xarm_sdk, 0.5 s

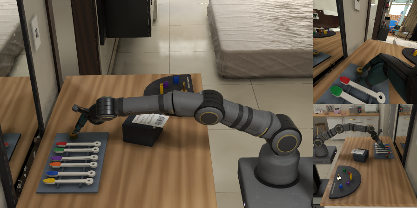R 730 -100 922, 62 0 -79, -1 -100 0, 10, tips 13 23 105, 13 55 105, 5 37 63. Base. Camera 402 1337 1852, 3 -86 -50, -100 -2 -3
arm.set_servo_cartesian([729.7, -99.8, 921.8, 180.0, -38.0, -0.4])
arm.set_gripper_position(105)
arm.move_thumb(13.0, 23.2, 104.7)
arm.move_index(12.9, 54.9, 105.2)
arm.move_middle(5.5, 36.7, 62.7)
base.move(0.0, 0.0, 0.0)

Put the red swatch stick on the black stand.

arm.set_servo_cartesian([731.1, -91.7, 878.3, 180.0, -38.0, -0.4])
arm.set_gripper_position(100)
arm.move_thumb(12.9, 23.2, 104.1)
arm.move_index(12.8, 54.6, 105.4)
arm.move_middle(5.4, 36.7, 62.8)
base.move(0.0, 0.2, 0.0)
